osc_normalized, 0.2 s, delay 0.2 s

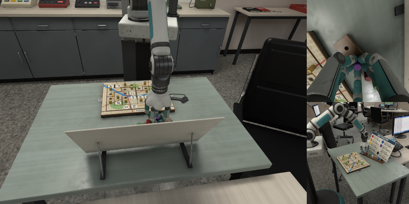R 627 141 34, 0 0 -100, 51 -86 0, 12, tips 0 -15 146, 14 -5 146, 8 10 147, -8 10 147, -14 -4 146. Base. Camera 1196 141 568, -79 -3 -62, -7 100 4

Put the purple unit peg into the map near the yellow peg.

[-0.028, 0.000, 0.122, 0.000, 0.000, 0.000, 1.00, 0.000, 0.000, 0.000, 0.000, 0.000, 0.000, 0.000, 0.000, 0.000, 0.000, 0.000, 0.000, 0.000, 0.000, 0.000, 0.000, 0.000, 0.000]
